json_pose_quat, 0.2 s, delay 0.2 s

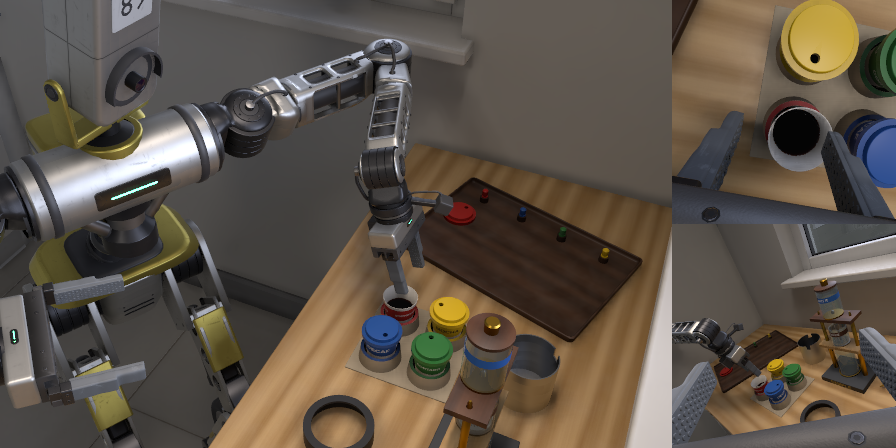R 433 -141 390, 23 97 -7, 96 -24 -14, 110. L 328 364 105, 26 13 -96, 47 -88 1, 61. Base. Camera 1036 -279 1025, -62 43 -65, 57 82 0
{"right": {"position": [0.433, -0.141, 0.390], "rotation": [0.461, -0.605, -0.411, -0.503], "gripper": 0.110}, "left": {"position": [0.328, 0.364, 0.105], "rotation": [0.031, -0.960, -0.241, -0.141], "gripper": 0.061}, "base": [0.000, 0.000, 0.000]}

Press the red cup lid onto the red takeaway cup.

{"right": {"position": [0.434, -0.141, 0.389]}, "left": {"position": [0.280, 0.450, 0.095], "rotation": [0.047, -0.928, -0.345, -0.131]}}
